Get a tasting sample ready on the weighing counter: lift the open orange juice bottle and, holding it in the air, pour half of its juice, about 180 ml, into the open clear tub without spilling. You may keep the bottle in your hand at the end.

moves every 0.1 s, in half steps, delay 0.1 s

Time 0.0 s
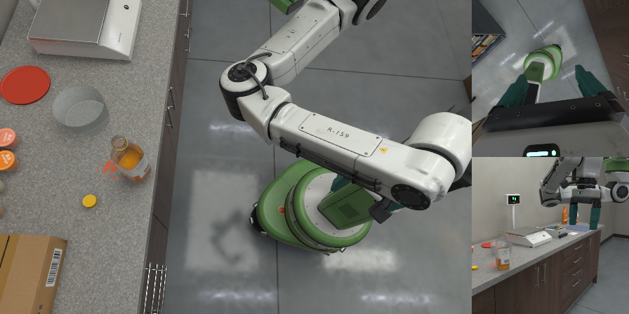C568 R576645289498600495409500542094e515621334

hold
R493502504498500501500e490492509
R482506511495500504500e482502518
R463512523488500508500e470516533
R443522535478502510500e456536556
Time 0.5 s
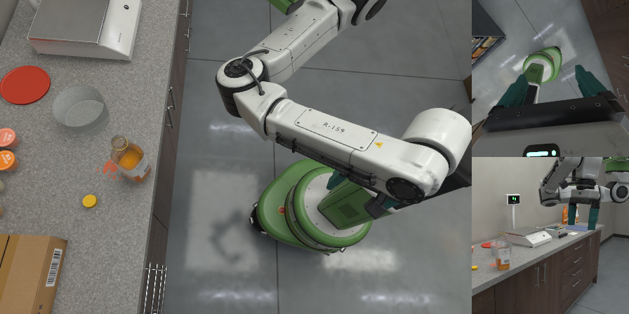C568 R572647291495599491409499542094e512622338

R427528543474502511500e438526582
R420528548473502514500e432510598
R416528549473502514500e431504615
R417528551473502514500e438502626
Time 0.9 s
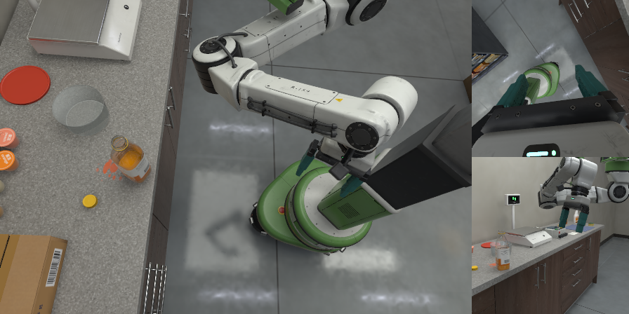C568 R555653301485594470410500544094e497626359

R417530551475502513500e451526630
R417530551475502513500e468546636
R417528551475502513500e479550647
R417526551475502513500
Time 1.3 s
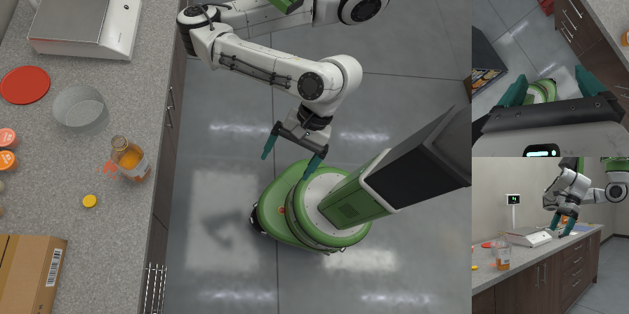C568 R536660312476585453411499545094e489634389

R419528550477502513500
R417530551479502512500
R417528551479500512500
R417528551478500510500
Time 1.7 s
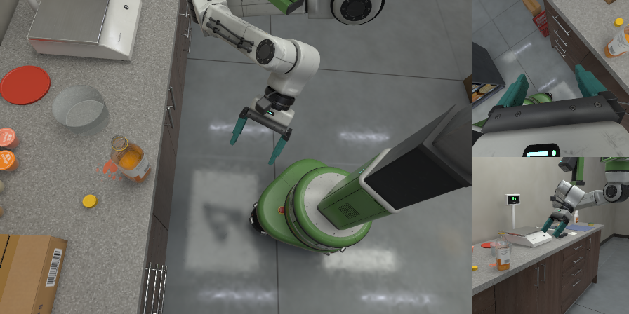C568 R518666323468573439411499546094e495644426

R417528551478502510500
R416528549478502510500e589524637
R416530549480502510500e585510615
R416530549482502509500e579502594
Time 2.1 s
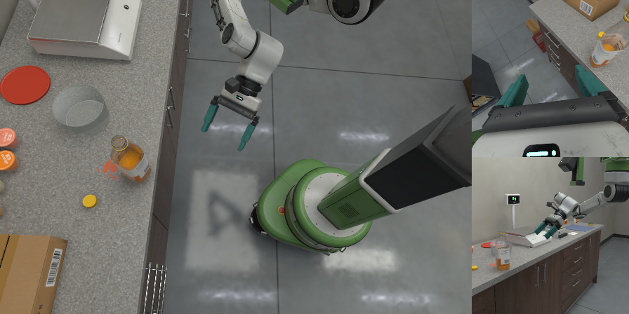C568 R500673333462560429412499547094e513650456

R416530547482502509500e569494574
R416530547484500509500
R415532545484500509500
R414532543483502507500
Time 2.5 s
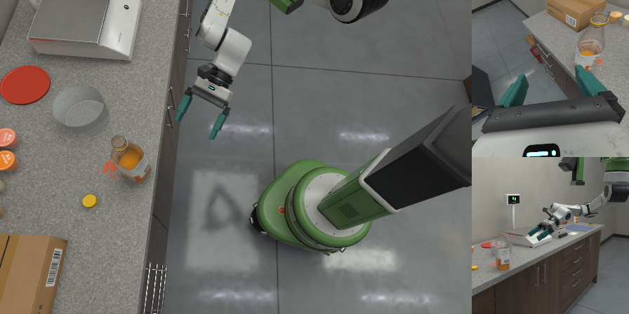C568 R482680343458548423412499548094e525647469

R414532541485502506500e488442516
R411534540487500506500e462422498
R416534532489500505500e451426483
R420532525491502505500e448438469
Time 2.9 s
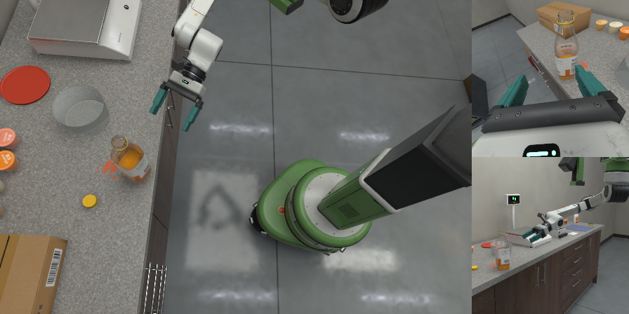C568 R463687352455538419412500548094e518633469

R432528511493500504500
R446524499
R462518492499500502500
R479510491
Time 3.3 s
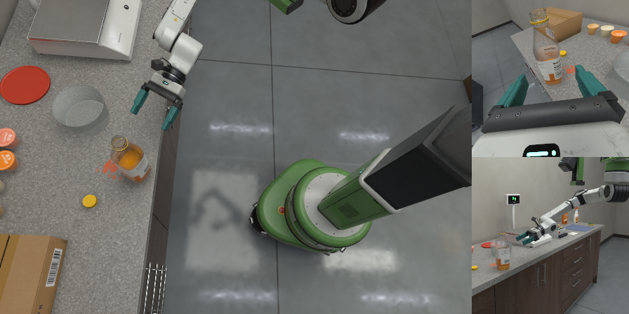C568 R451693352455534418412500548094e509626461

R492504492500502500500
hold
hold
R499500498
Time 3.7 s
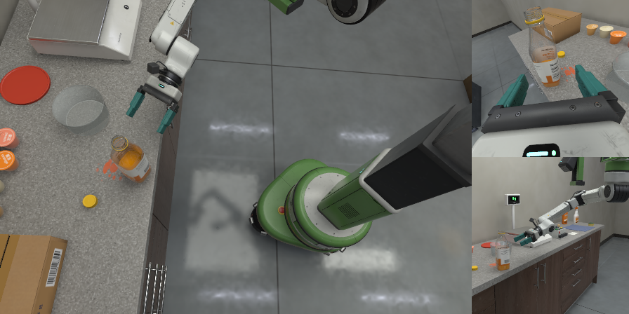C568 R449693351454534418413500549094e508627460

R499502490
R495504476
R490508457
R486512442500498500500
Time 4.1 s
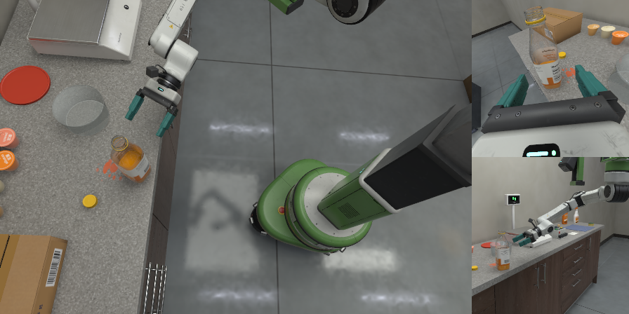C568 R448694346454534418413500549094e507631457

R479516433
R473520433
R470522438
R472520446
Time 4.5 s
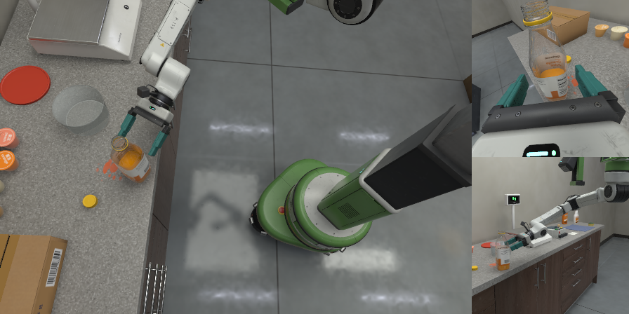C568 R443699332455534417412500548094e500636445

R477518457
R483514468
R488508479
R492504486
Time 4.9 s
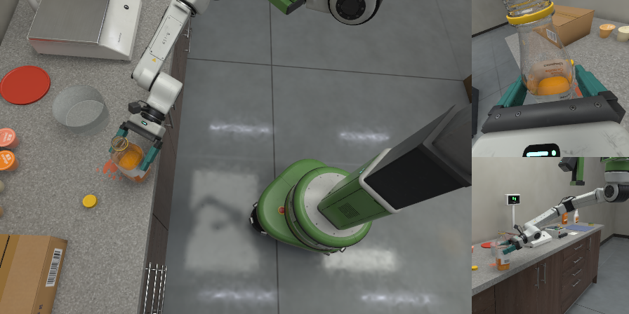C568 R439702324455534417412500548094e496638436

hold
hold
R500500500500500500494
hold
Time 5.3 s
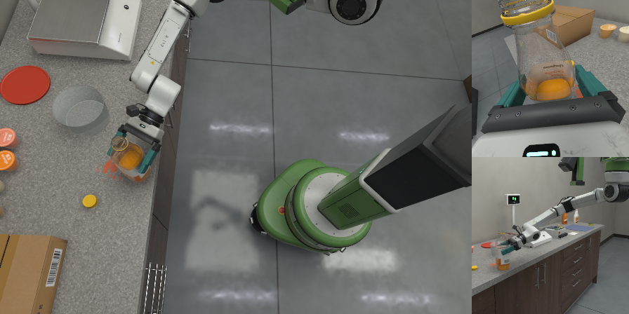C568 R438702323455534417412500548094e496638435

hold
hold
hold
R502500499500500500494
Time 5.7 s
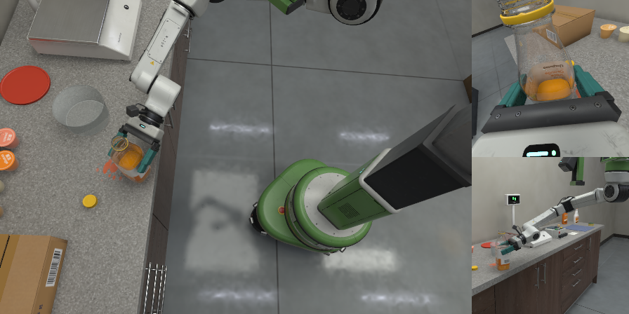C568 R438702323455534417412500548088e496638435

hold
R500498500500500500494
hold
R500498500500500500494
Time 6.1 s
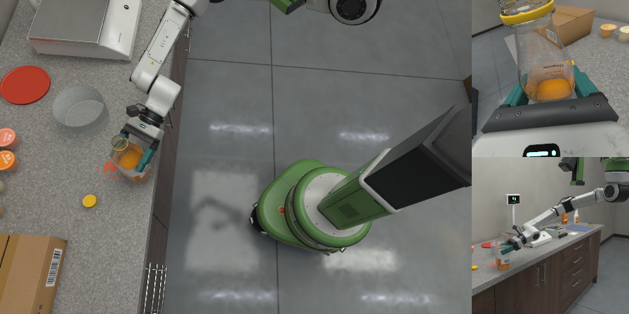C568 R438702323455534417412500548078e496638435

hold
R500498500500500500494
hold
R500500500500500500494
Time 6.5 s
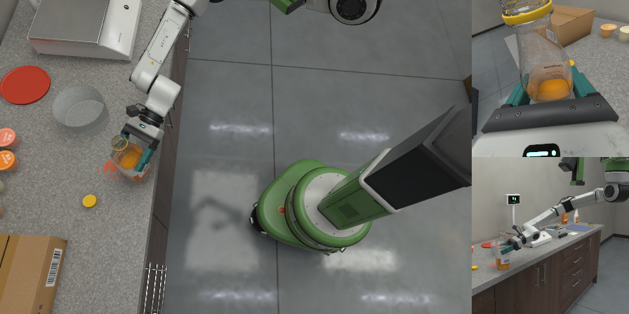C568 R438702323455534417412500548072e496638435

hold
R501500502500500500494
hold
R500500500501502502504
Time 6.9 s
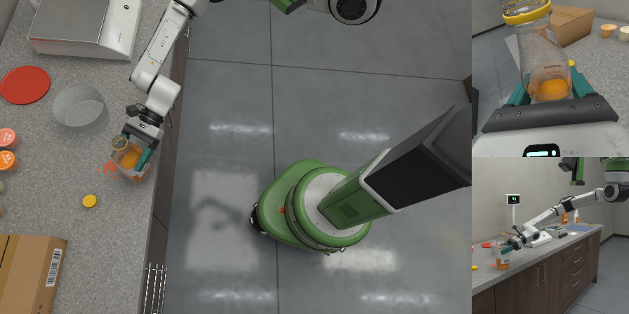C568 R438702323455534417412501548070e496638435

hold
R501500502500500500500
hold
hold
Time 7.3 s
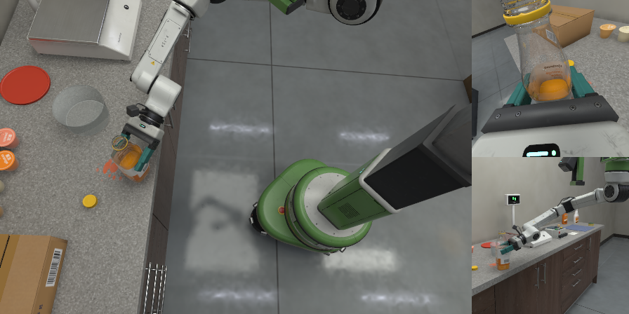C568 R438702323455534418412501548069e496639435

R500490500501500502504
R500476500
R498450501
R497434505498502499500
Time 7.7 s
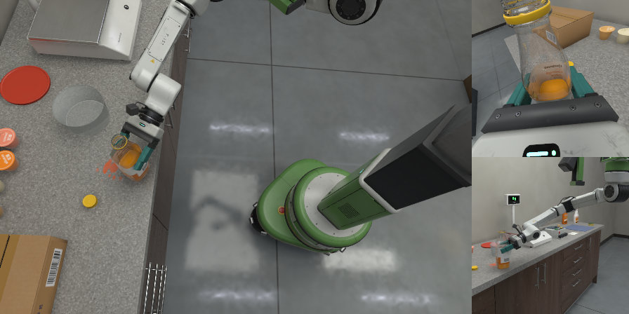C568 R438697324455534418412500548069e496636437

R489434513493508490500
R481446520489512482500
R475464524485510477500e490440501
R478482525482510474500e483432484
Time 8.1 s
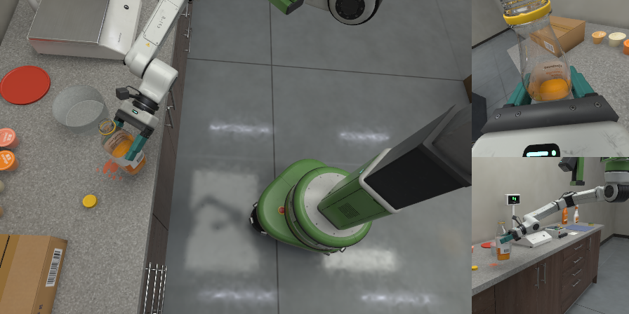C568 R434686328453534418417514554069e495626439

R475490528482510472500e486440481
R469494531482510474500e488448479
R468496534480508474500e490458478
R467502536480508474500
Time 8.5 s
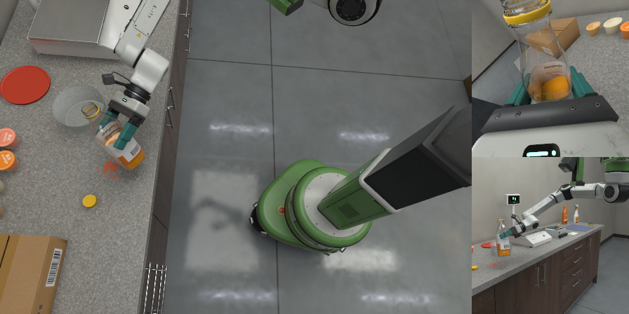C568 R428686334455532417426538555069e492615435

R465498539480510474500
R467504536480510474500
R467502536478510475500e499512502
R469504536478508475500
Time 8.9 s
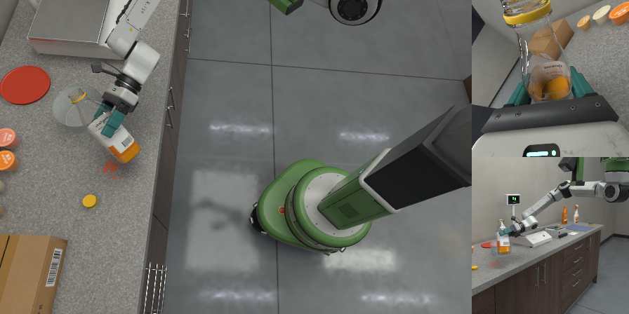C568 R421686342455527415439560552069e492613433

R473506530481506476500
R481504520484502480500
R489502512488502487500
R494502508492502492500e507524517
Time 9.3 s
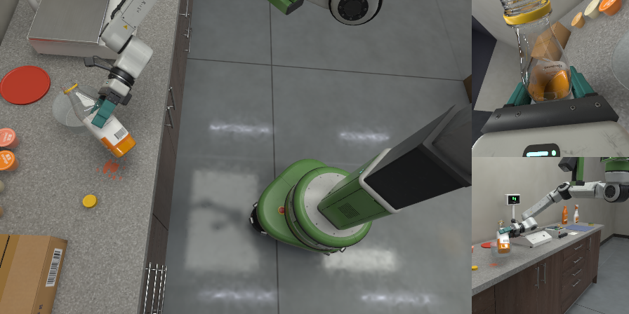C568 R417687347456524413449573546069e491615431

R497500505e508522521
R499498502498500499500
hold
hold
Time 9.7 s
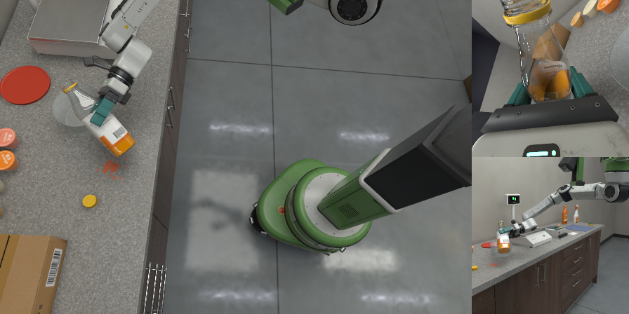C568 R416688347456523413451575544069e492618433

R500500500495500495500
R502502499491500490500
R502506499485500485500
R501510498482500480500
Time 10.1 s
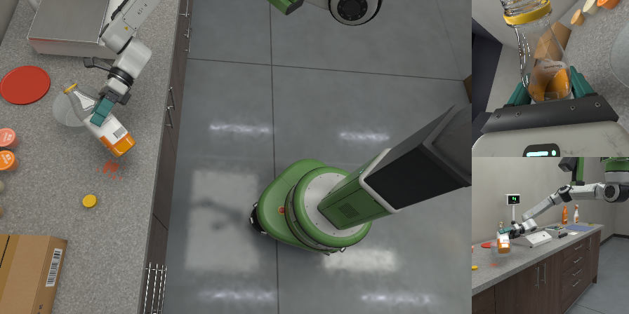C568 R416689347458521412454579541069e492619433

R501518498478500475500e499540490
R501522496476500474500e504550493
R501524498476500474500
R501522498476500474500
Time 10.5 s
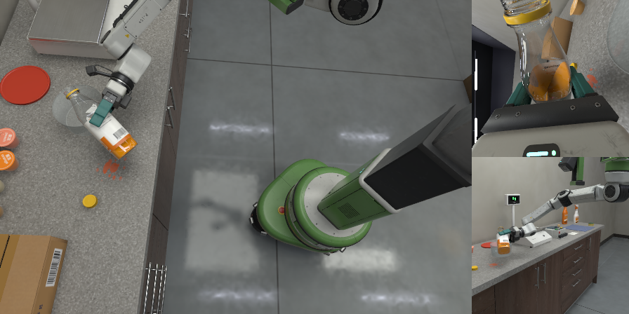C568 R416694347461513409472593525069e492630430

R500516500476502475500
R500512500479502479500
R501506498482500480500
R501500498485500483500
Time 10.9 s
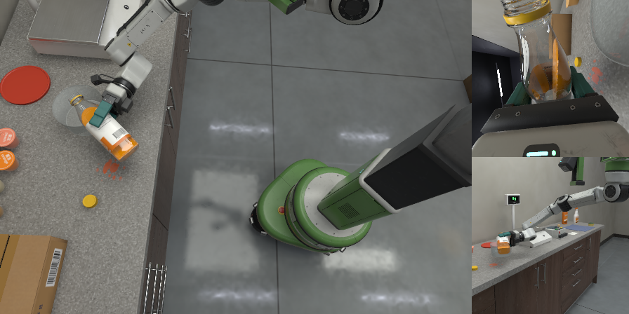C568 R416697346463505407488599510069e493637426

R500498500488500487500
R500498500490500488500
R500496500491500490500
R500496500492500492500
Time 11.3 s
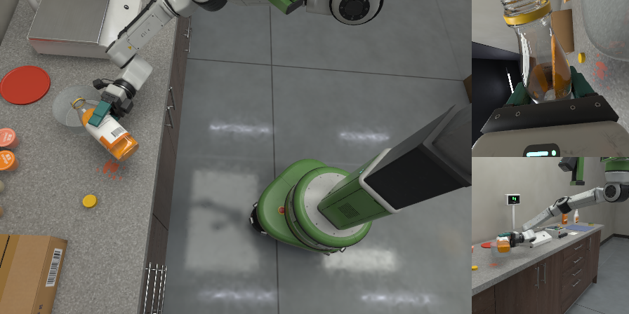C568 R416697347463501407497600503069e493639425

R500496500494500493500
R500496500495500495500
R502496499495500495500
hold
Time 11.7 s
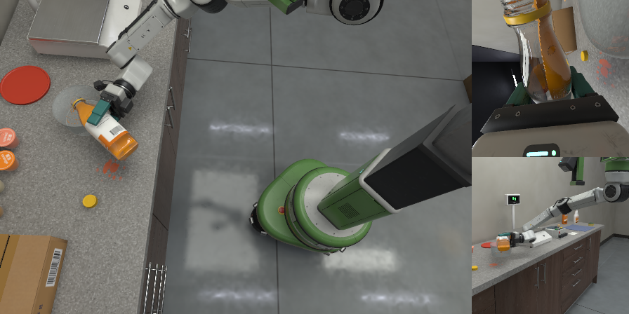C568 R416697347463499407501600499069e493640425

R502498499497500497500
R500498500496500495500
R500498500496500495500
R502498499497500497500
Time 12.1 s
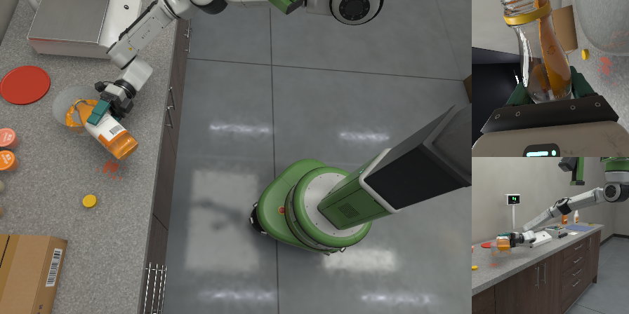C568 R416697347463498407504600497069e493640425

hold
R500496500498500499500
R500496500498500499500
R500498500498500499500
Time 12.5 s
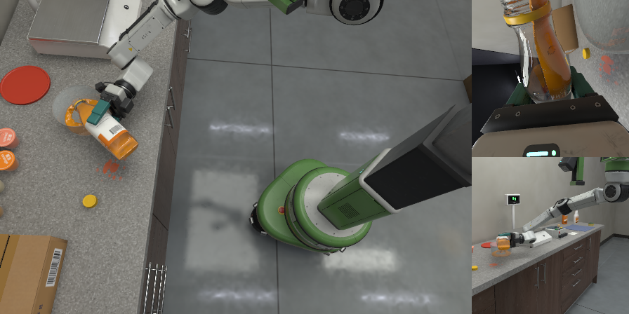C568 R416696347463497407506600495069e493641425

hold
hold
hold
hold
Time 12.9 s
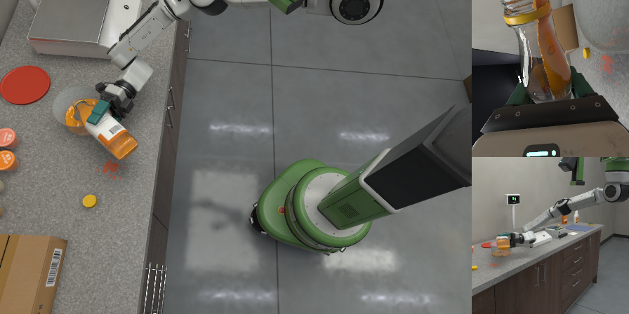C568 R416697347463497407506600494069e493641424

hold
hold
hold
hold
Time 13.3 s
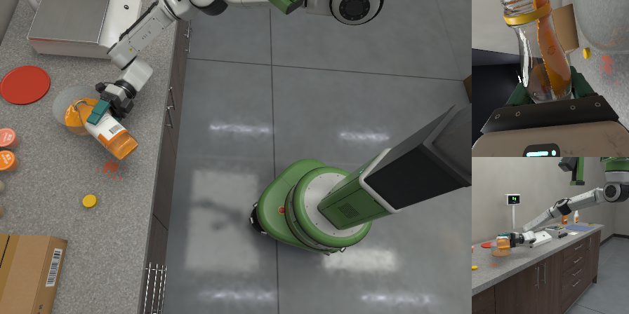C568 R416697347463497407506600494069e493641424

hold
hold
hold
hold
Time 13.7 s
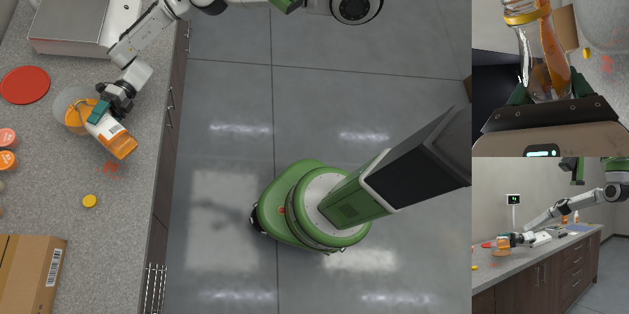C568 R416697347463497407506600494069e493641424

hold
hold
hold
hold
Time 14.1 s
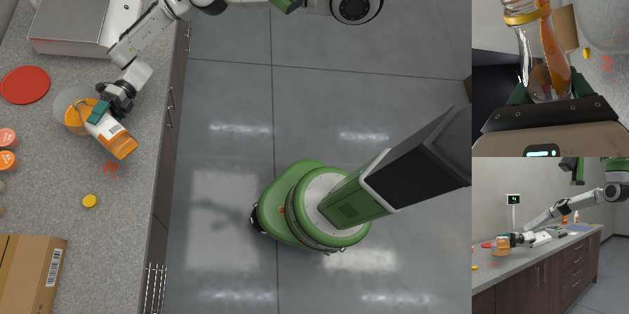C568 R416697347463497407506600494069e493641424

hold
hold
R500496500506500507500
R500494500512500513500
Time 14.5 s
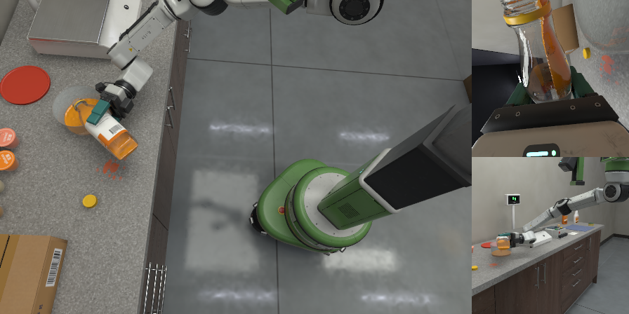C568 R416697347463497407505600495069e493641424

R502490499518500520500
R502490499522500525500
R500486500524500526500
R502486499524498525500
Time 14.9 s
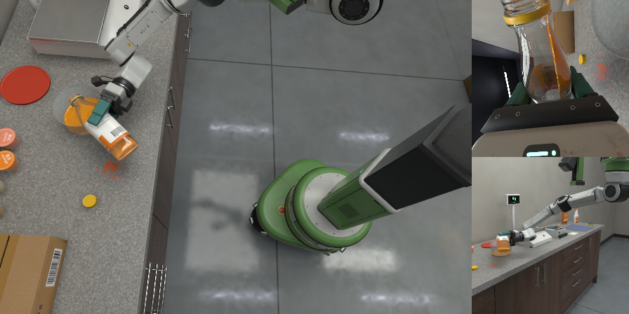C568 R416695347462506408486598512069e492634428

R502486499524498525500
R502486499524500526500
R502486499522500527500
R502486499522500525500
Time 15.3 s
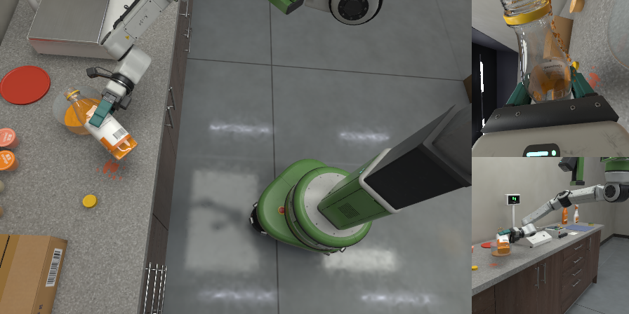C568 R416692346460515409467590529069e492627431

R502486499522500525500
R503486497522500525500
R501488498524500525500
R502490499524500525500
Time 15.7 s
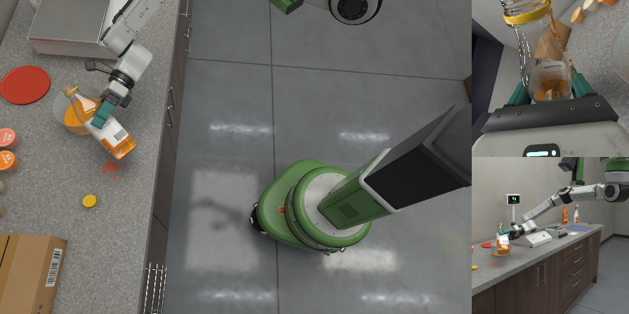C568 R416690346456523413451575544069e492621433

R502490499522498527500
R503492497522498527500
R503492497524500525500
R504492499522500525500
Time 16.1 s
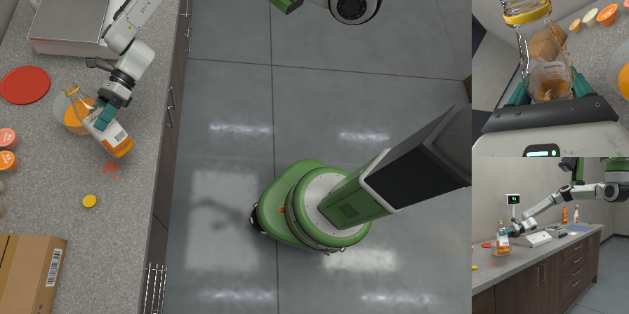C568 R417688346451529418437554556069e493618436

R502494499522500527500
R502496499522500527500
R504496499524500525500
R502496499524500525500
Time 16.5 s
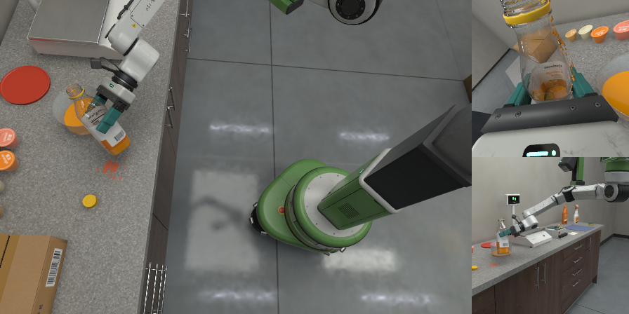C568 R417688346446532422430533563069e495620440

R502498499522500525500
R502498499519500522500
R500498500514500519500
R500498500513500515500
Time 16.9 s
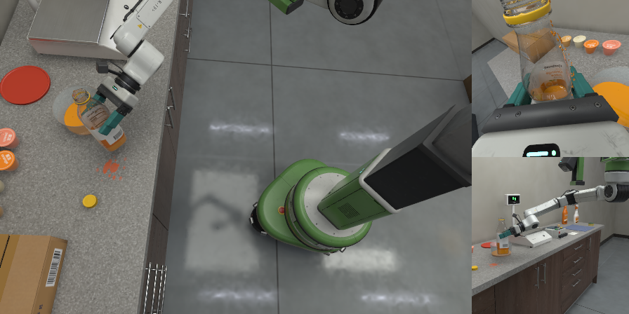C568 R417687346440534428426509566069e498626444

R501498502509500510500
R500496500504500505500
hold
R500498500501500502500
